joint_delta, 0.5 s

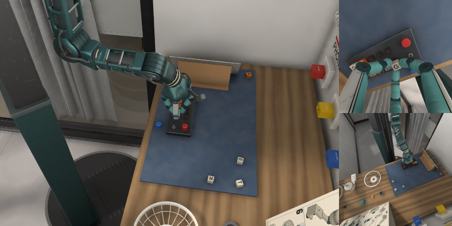R joints 52 -11 106 30 -67 130, 301 -199 64, 2 -1 -100, -99 12 -2, 18, tips 0 -18 152, 15 9 152, -14 8 152. Torso joints 811. Base. Camera -122 -846 932, 34 57 -75, 85 -53 -1

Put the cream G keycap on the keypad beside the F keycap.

R496508489493493508485t500505498i497497498m505495497 B500500500
